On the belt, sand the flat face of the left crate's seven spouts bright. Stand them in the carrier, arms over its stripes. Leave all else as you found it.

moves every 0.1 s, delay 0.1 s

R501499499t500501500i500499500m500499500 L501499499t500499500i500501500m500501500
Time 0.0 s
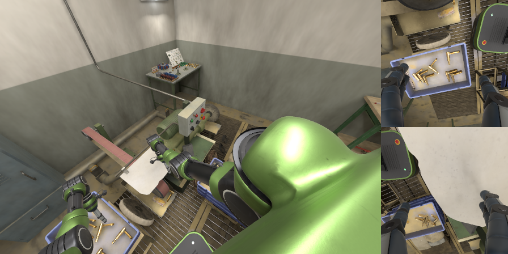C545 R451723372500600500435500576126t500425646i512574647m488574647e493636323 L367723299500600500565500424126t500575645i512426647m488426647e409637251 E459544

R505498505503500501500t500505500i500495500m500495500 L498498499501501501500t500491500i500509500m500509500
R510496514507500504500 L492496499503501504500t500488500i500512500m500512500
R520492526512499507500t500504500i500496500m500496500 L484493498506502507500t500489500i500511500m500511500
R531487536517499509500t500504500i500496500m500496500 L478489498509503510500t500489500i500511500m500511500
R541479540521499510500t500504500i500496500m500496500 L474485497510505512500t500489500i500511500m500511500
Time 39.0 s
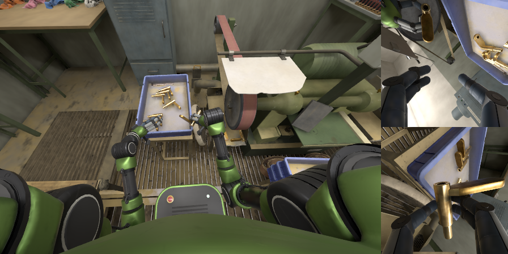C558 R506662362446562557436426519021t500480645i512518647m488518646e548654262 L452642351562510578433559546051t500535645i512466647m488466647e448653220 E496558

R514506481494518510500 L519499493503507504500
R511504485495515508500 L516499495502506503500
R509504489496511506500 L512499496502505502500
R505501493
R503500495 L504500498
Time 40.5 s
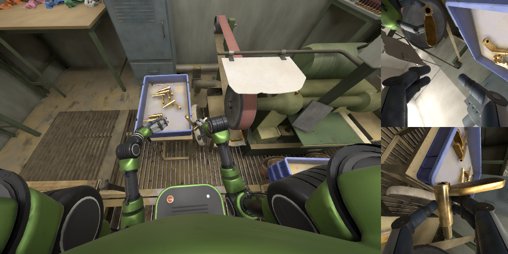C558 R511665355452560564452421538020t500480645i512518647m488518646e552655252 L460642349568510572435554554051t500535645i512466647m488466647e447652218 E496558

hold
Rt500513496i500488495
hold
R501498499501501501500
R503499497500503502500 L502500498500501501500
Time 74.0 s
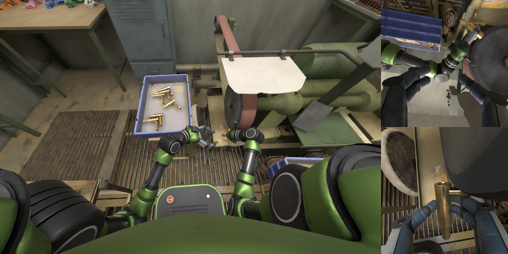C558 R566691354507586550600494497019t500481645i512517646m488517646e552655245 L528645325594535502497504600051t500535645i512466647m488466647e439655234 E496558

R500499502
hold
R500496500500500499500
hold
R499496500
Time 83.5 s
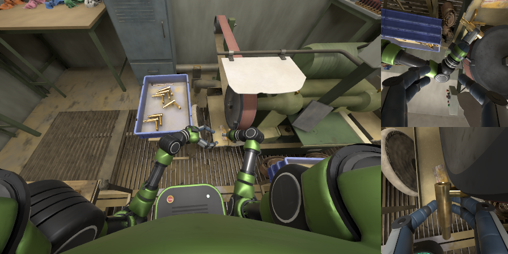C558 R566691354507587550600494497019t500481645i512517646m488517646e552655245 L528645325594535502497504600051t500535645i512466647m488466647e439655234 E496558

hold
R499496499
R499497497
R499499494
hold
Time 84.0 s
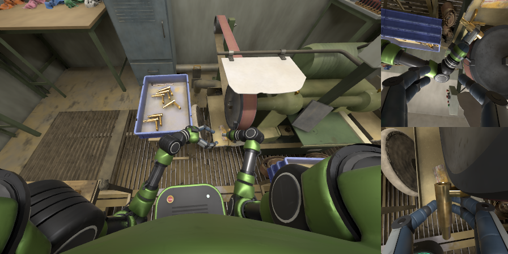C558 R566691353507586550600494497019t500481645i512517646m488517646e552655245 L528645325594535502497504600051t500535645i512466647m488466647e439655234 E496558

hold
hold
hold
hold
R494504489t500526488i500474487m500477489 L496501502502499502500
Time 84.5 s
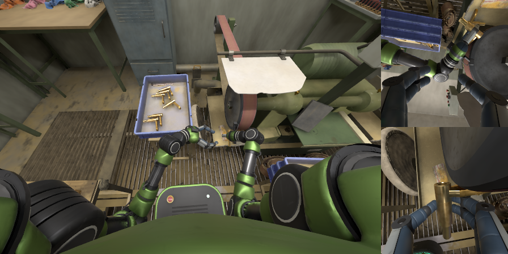C558 R566692352507586550600493497019t500481645i512517646m488517646e551655243 L528646325594535502497504600051t500535645i512466647m488466647e439655234 E496558

R484509479t500522492i500478490m500481492 L492502506504497504500
R466512474t500518493i500480491m500483493 L487503510507494506500
R449511475500499499500t500516494i500482492m500485494 L483503513509493508500
R442509477499495497500t500515495i500483493m500487495 L481504515510492509500
R444506478498490494500t500514495i500484493m500488495 L479504516511491510500
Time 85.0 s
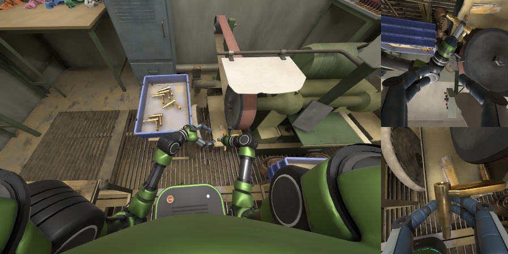C558 R556696346508586550600493497020t500480645i512517646m488517646e549654235 L524647328591540509491496600051t500535645i512466647m488466647e439654233 E496558

R458503480498485490500t500513496i500485494 L478503516511491510500
R472501484498481487500i500486494m500489495 L477502515511491511500
R484499490499479486500t500513496m500489496 L476501514511491511500
R491498495500478485500m500490496 L475501514511491511500
R494496502501478485500t500513496i500487495 L474501513510491511500
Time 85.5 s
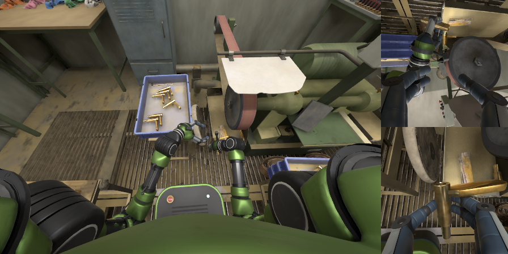C558 R542697340509586549596479518020t500480646i512517646m488517646e553653229 L516648335583550526482480596051t500535645i512466647m488466647e438654231 E496558

R496495506502477485500 L474500512510491510500
R496494512502477485500 L473499512510491511500
R497493516502477485500 L473499511510490511500
R496491521503478485500 L472498510510490511500
R495489524504478485500 L472498509510490511500
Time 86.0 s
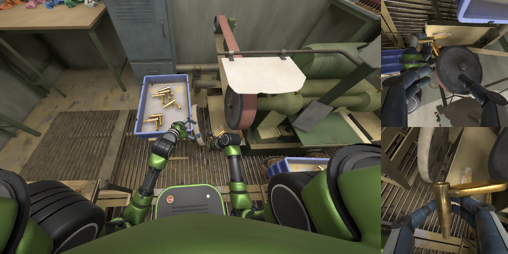C558 R541696343511583555580461545020t500479646i512517646m488517646e554654235 L505649340571556542474465590051t500535645i512466647m488466647e437654228 E496558

R493487528505478485500 L471497508510491511500
R492485531505477486500 L471496507510491511500
R490484534506477486500 L470497506509491511500
R489482537506477486500 L470496505509491512500
R487480540507478486500 L469496504509491512500
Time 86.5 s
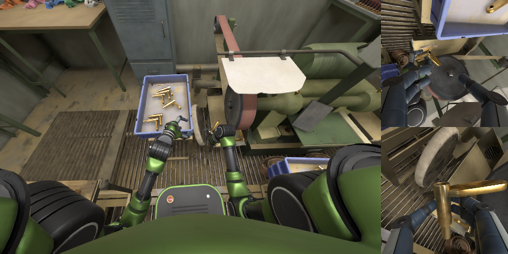C558 R538691355508578563555444562020t500479646i512517646m488517646e553655246 L494648344557559557470450581051t500535645i512466647m488466647e435653223 E496558

R485477542507478486500 L469495503509490512500
R483475543507478486500 L469496501509490512500
R481474544506477486500 L470496500509490512500
R479472544506477486500 L470497499509491512500
R478471544506477486500i500489496m500491497 L471497499508491512500
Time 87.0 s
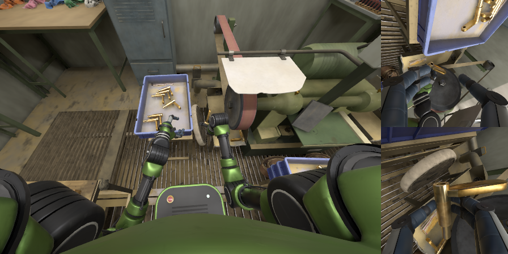C558 R532683372502571570523431569020t500479646i512517646m488517646e551654261 L482647345539560570470436571051t500535645i512466647m488466647e434652218 E496558

R476470543506477487500 L471499498508491513500
R474470543505477487500 L473501498508491513500
R473469541504477487500 L475505498507491513500
R472469540504476487500 L478508499507491513500
R471469538503476487500 L481512502506492514500
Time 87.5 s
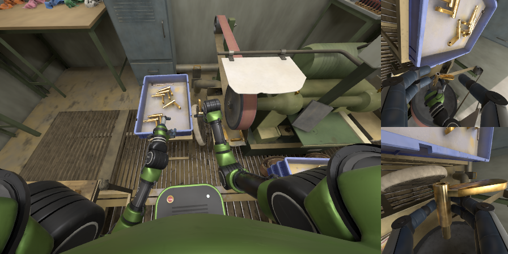C558 R522673389492567574489426566020t500479646i512517646m488517646e546649278 L471647345520557580474425561051t500535645i512466647m488466647e432650213 E496558

R470469536503476488500 L486515505506492514500
R470469533502476488500 L491517509506493515500
R471470531501476488500 L496518513506493515500
R470471528500475488500 L501516517506494515500
R471473525499475489500 L505514520506494515500
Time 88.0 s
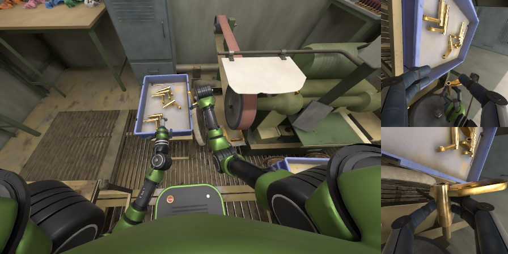C558 R511662402479568571457429556020t500479646i512517646m488517646e539642294 L466653348501553585483416552051t500535645i512466647m488466647e430650214 E496558

R472474522498475490500 L509511522506495515500
R473476519497476490500 L512507523507495515500
R474478517496475490500 L515503524507495515500
R475480514495475490500 L517501525507495515500
R477482511495475491500 L519497525507496515500
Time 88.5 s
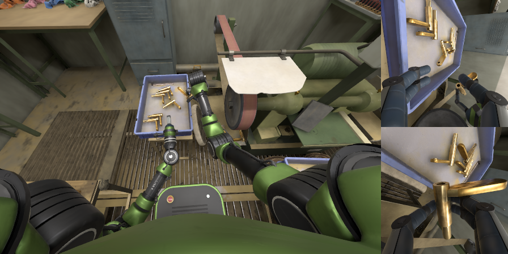C558 R500654411467574559432439539020t500479646i512517646m488517646e533631306 L469657357485544589497410544051t500535645i512466647m488466647e434653224 E496558

R478483508494475492500 L521494525507496515500
R480485505493476493500 L523490524508496515500
R482487503492476493500 L524487523508496515500
R485489500491476494500 L525484522508496515500
R487491498491475494500 L526482521508496515500
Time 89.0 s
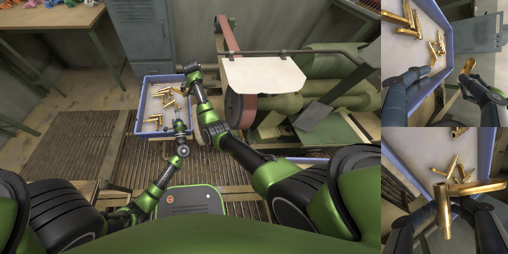C558 R491649413460583539416450519020t500479646i512517646m488517646e528620316 L477654367473531591513407535051t500535645i512466647m488466647e441655236 E496558

R489493495490475495500 L527479520508495515500
R490495493490475496500 L528478519508495514500
R493496491489476497500 L526478516508496512500
R495497489488476498500 L522481513506497510500
R497499487488476499500 L515486508504498507500
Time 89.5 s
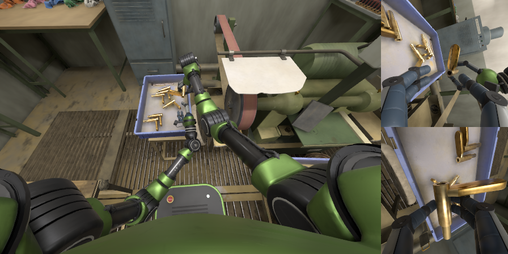C558 R487648411456589513410456497020t500479646i512517646m488517646e525610323 L486646374463515591529408527051t500535645i512466647m488466647e450654248 E496558

R498500485487476499500t500514495m500491497
R500501483487477500500
R502502481486478501500
R504502482488480502500
R504502484489483502500
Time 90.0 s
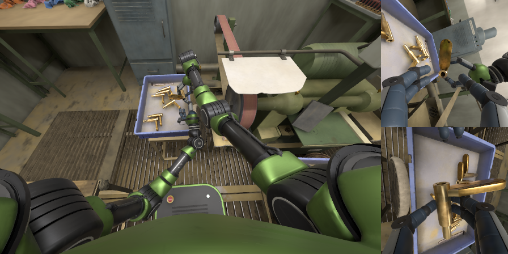C558 R486649404457589484414454477020t500480646i512517646m488517646e524601327 L489643376461511591533409525051t500535645i512466647m488466647e453653252 E496558

R503501489493489502500
R502499493
hold
hold
hold
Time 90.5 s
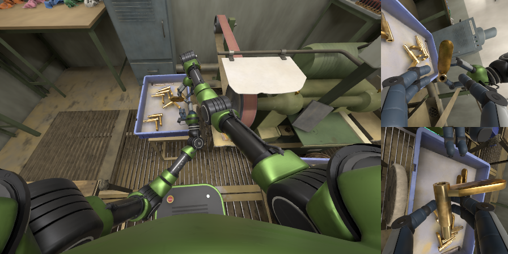C558 R487650401458587472418451470020t500480646i512517646m488517646e524597329 L489643376461511591533409525051t500535645i512466647m488466647e453653252 E496558

hold
hold
hold
hold
hold
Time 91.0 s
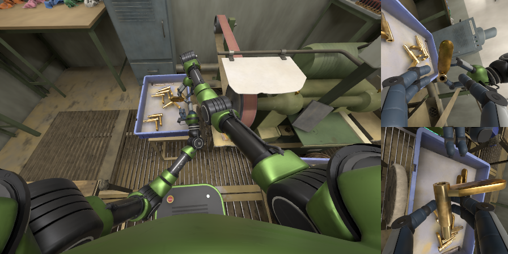C558 R487650401458586472418451470020t500480646i512517646m488517646e524597329 L489643376461511591533409525051t500535645i512466647m488466647e453653252 E496558

hold
hold
hold
hold
hold
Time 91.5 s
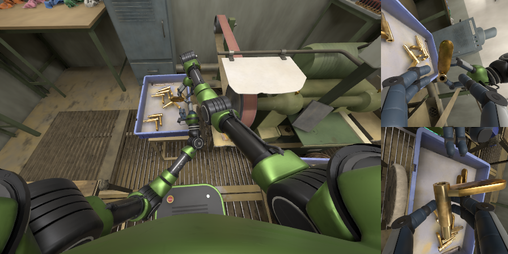C558 R487650401458586472418451470020t500480646i512517646m488517646e524597329 L489643376461511591533409525051t500535645i512466647m488466647e453653252 E496558

hold
hold
hold
hold
hold
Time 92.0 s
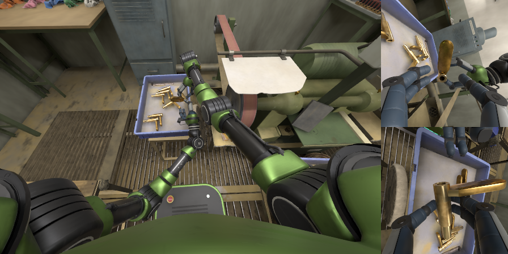C558 R487650401458586472418451470020t500480646i512517646m488517646e524597329 L489643376461511591533409525051t500535645i512466647m488466647e453653252 E496558

hold
hold
hold
hold
hold
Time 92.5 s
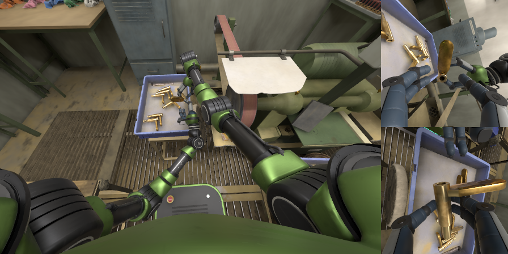C558 R487650401458586472418451470020t500480646i512517646m488517646e524597329 L489643376461511591533409525051t500535645i512466647m488466647e453653252 E496558

hold
hold
Rt500514495i500490496m500491497
hold
hold
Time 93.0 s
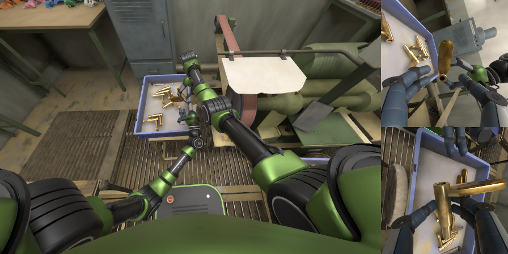C558 R487650401458586472418451470020t500480646i512517646m488517646e524597329 L489643376461511591533409525051t500535645i512466647m488466647e453653252 E496558

hold
hold
hold
hold
hold
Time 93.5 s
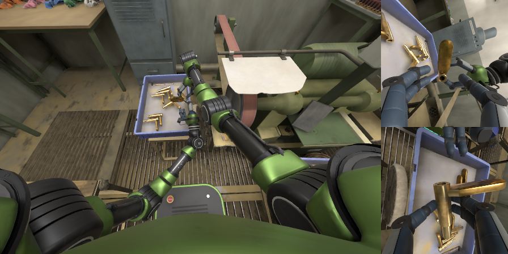C558 R487650401458586472418451470020t500480645i512517646m488517646e524597329 L489643376461511591533409525051t500535645i512466647m488466647e453653252 E496558

hold
hold
hold
hold
hold
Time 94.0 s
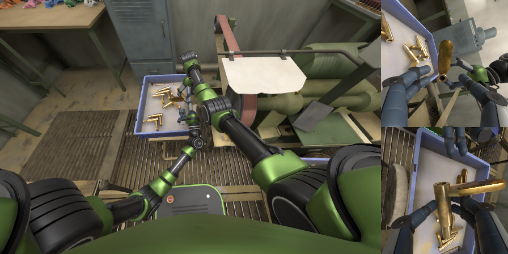C558 R487650401458586472418451470020t500480645i512517646m488517646e524597329 L489643376461511591533409525051t500535645i512466647m488466647e453653252 E496558

hold
hold
hold
hold
hold
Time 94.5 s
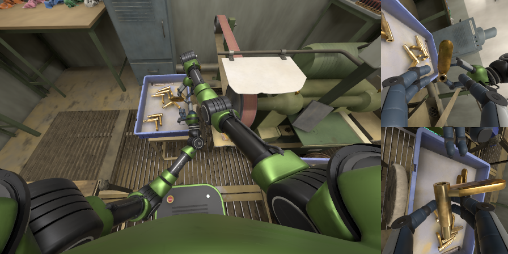C558 R487650401458586472418451470020t500480645i512517646m488517646e524597329 L489643376461511591533409525051t500535645i512466647m488466647e453653252 E496558

hold
hold
hold
hold
hold
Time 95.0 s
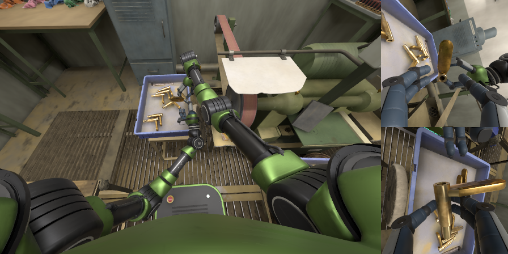C558 R487650401458586472418451470020t500480645i512517646m488517646e524597329 L489643376461511591533409525051t500535645i512466647m488466647e453653252 E496558

hold
hold
hold
hold
hold
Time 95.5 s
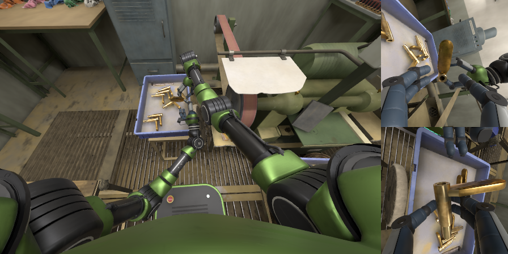C558 R487650401458586472418451470020t500480645i512517646m488517646e524597329 L489643376461511591533409525051t500535645i512466647m488466647e453653252 E496558

hold
hold
hold
hold
hold
